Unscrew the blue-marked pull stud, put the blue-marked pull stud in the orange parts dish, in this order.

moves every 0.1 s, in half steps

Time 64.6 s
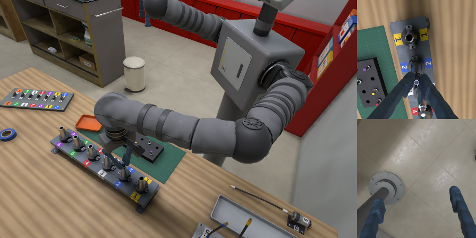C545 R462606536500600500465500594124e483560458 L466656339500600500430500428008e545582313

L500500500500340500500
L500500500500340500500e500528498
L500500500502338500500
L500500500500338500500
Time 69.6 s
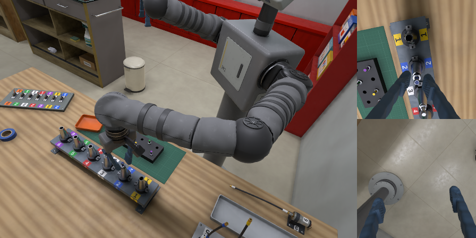C545 R462606536500600500465500594124e483561458 L466656339500600500416500446024e545581313

L500500500500666500500
L500500500500664500500
L500500500500660500500
L500500500500648500500
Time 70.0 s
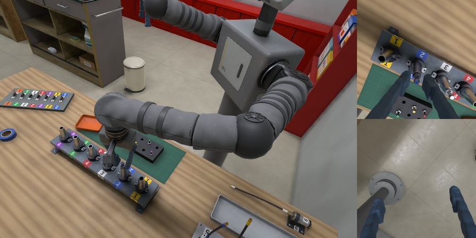C545 R462606536500600500465500594124e483561458 L466656339500600500405500532024e544578314

L500500500500628500476
L500498500500588500500
L500500500
hold
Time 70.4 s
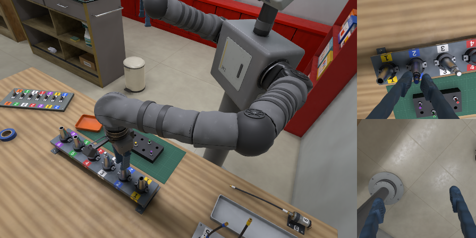C545 R462606536500600500465500594124e483561458 L466656339500600500437500578010e544576314

hold
hold
L500500500500488500500
L500500500500446500500
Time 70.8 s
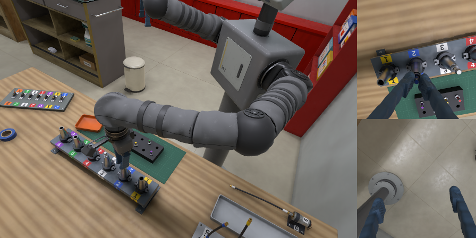C545 R462606536500600500465500594124e483561458 L466656339500600500439500579009e544576314

L500500500500400500500e501516496
L500500500500364500500
L500500500500348500500
L500500500500342500500
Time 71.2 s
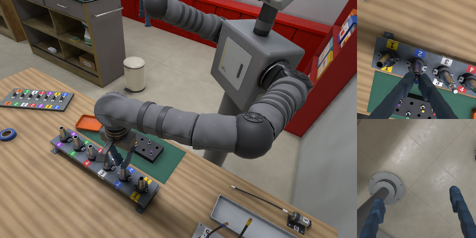C545 R462606536500600500465500594124e483561458 L466656340500600500404500529009e544579314

L500500500500340500500
L500500500500340500500
L500500500502338500500
L500500500502338502500
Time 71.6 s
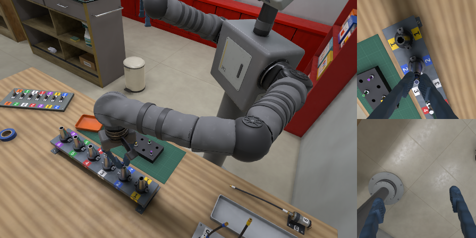C545 R462606536500600500465500594124e483561458 L465656340500600500416500445009e544581313

L500500500500338502500
L500500500500340500500
L502500500500340500500
L502500500500340500500
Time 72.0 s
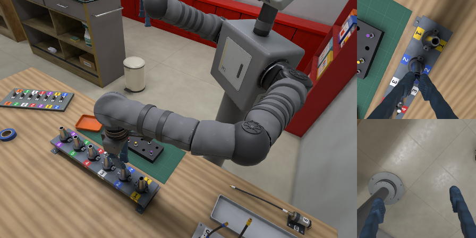C545 R462606536500600500465500594124e483561458 L465656339500600500488500401009e544584313

L502500500500338500500
L502500500500338500500
L502500500500338500500e501532496
L502500500500340500500
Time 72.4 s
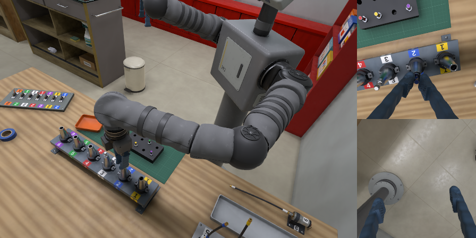C545 R462606536500600500465500594124e483561458 L465655339500600500569500428009e545588312

L502500502500340502500
L502498502502340502500
L500498502502338502500
L500498502502338500500
